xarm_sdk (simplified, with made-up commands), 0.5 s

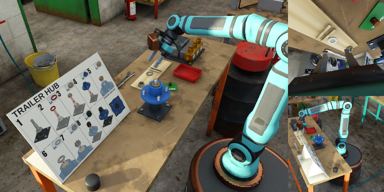R 596 172 942, 11 59 -80, -98 19 0, 53. Base. Camera -230 868 1644, 60 -46 -65, -61 -79 -1
arm.set_servo_cartesian([596.4, 172.5, 941.8, -180.0, 37.3, -100.8])
arm.set_gripper_position(413)
base.move(0.0, 0.0, 0.0)

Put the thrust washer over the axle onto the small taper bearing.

arm.set_servo_cartesian([604.1, 177.8, 924.6, -179.8, 37.1, -99.0])
base.move(0.1, 0.1, 0.0)
